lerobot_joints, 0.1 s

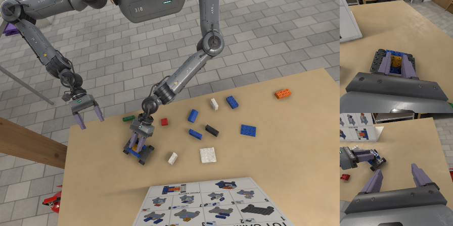R joints 42 93 -73 123 -4 -20 -94, 495 -395 139, 80 17 -57, 21 -98 0, 80. L joints 55 -3 -79 60 -13 -30 -115, 625 -226 60, 62 -56 -55, -67 -75 0, 30. Torso joints 336. Camera 899 2 785, -49 -5 -87, 17 97 -15
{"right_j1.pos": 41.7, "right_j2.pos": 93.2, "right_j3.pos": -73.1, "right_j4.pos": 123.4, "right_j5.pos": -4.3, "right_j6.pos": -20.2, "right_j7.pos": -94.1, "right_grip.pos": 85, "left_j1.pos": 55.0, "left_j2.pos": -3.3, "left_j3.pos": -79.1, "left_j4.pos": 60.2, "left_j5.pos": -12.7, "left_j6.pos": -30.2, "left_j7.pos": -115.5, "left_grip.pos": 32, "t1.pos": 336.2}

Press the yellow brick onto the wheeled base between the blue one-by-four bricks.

{"right_j1.pos": 41.7, "right_j2.pos": 93.2, "right_j3.pos": -73.1, "right_j4.pos": 123.4, "right_j5.pos": -4.2, "right_j6.pos": -20.2, "right_j7.pos": -94.1, "right_grip.pos": 85, "left_j1.pos": 55.0, "left_j2.pos": -3.4, "left_j3.pos": -79.0, "left_j4.pos": 60.2, "left_j5.pos": -12.9, "left_j6.pos": -30.3, "left_j7.pos": -115.4, "left_grip.pos": 46, "t1.pos": 336.4}
